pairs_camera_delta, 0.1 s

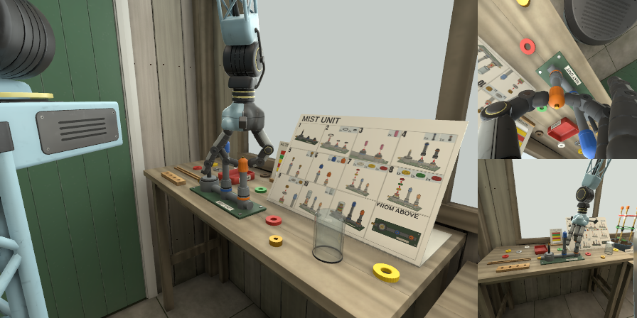R 11 19 711, -1 95 30, -100 -3 7, 22, tips 0 -25 157, 30 100 175, 0 20 160, -30 99 175. Camera 312, -1 -97 -23

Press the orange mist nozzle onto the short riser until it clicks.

position x=+0 y=-3 z=-1 rotation rx=-0.5 ry=+0.0 rz=-0.1 grip=-13 thumb thumb_x=+0 thumb_y=-1 thumb_z=+0 index index_x=+0 index_y=+0 index_z=+0 middle middle_x=+0 middle_y=-1 middle_z=+0 ring ring_x=+0 ring_y=+0 ring_z=+0
